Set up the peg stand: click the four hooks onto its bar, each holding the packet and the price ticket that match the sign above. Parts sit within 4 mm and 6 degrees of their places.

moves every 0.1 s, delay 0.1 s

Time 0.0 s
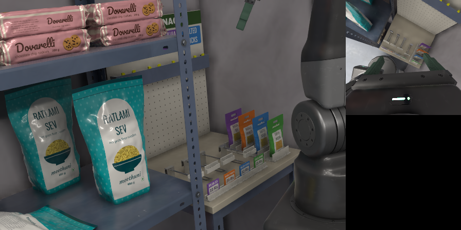C516 R548523543463590522525487596110e580464438

hold
R499502500
R499508500e500508500
R500515500e500516500
R500521500e500521500
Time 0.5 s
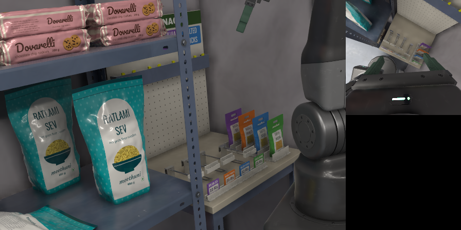C516 R548527543463590522525487596110e580467438

R500526500e500521500
R499526500e500521500
R499521500e500521500
R499519500e500521500
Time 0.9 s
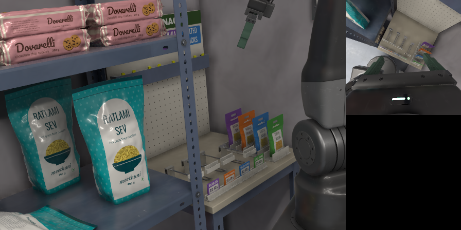C516 R548537543463590522525487596110e580477438

R500520500e500521500
R500521500e500521500
R500521500e500521500
R499520500e500521500
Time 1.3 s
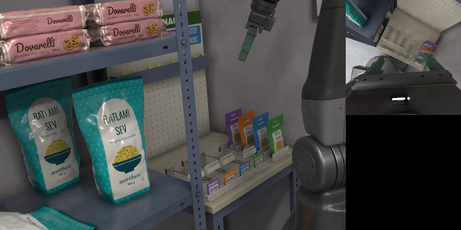C516 R548546543463590522525487596110e580486438

R499517500e500521499
R499511500e500519499
hold
hold
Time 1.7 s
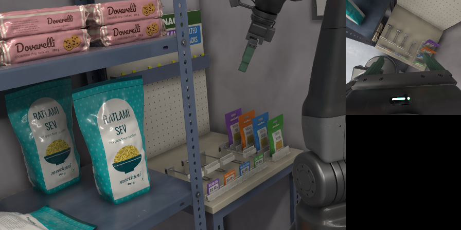C516 R548551543463590522526487596110e580493438

hold
hold
R500501499
R500501500500499499500
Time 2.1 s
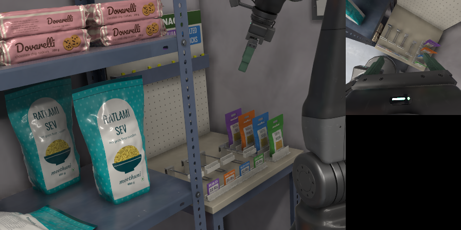C516 R548551543463590522525487596110e580493438

R499503500501494497500
R498505501502489495500
R497506501502486494500
R497507501502484493500
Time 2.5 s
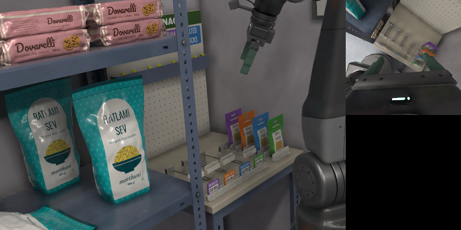C516 R547553543463590522511481598110e580493438

R497508501503483493500
R496508501503483493500
R496507500503484492500
R497507500503484492500
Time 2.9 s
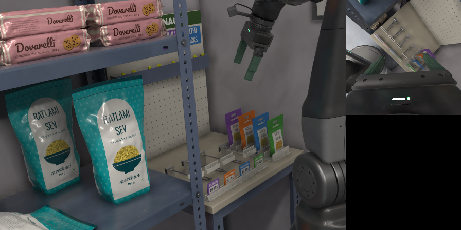C516 R546556543464591521485472595110e580493439

R497507500502483493500
R497508501502483493500
R497507501502483493500
R497507500503483493500
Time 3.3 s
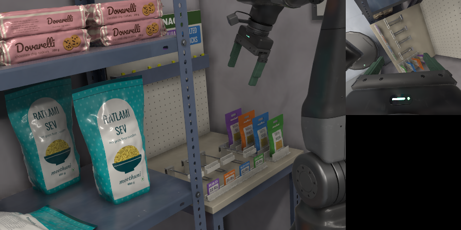C516 R545560542465591520460466585110e580493439

R497507500503483493500
R496507500503484493500
R496507500502484493500
R497507500502483493500
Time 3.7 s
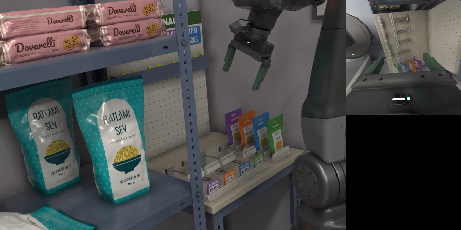C516 R544563542466592520438462568110e581493440

R497507500502483493500
R497507500502483493500
R497507500503483493500
R497507500503483493500
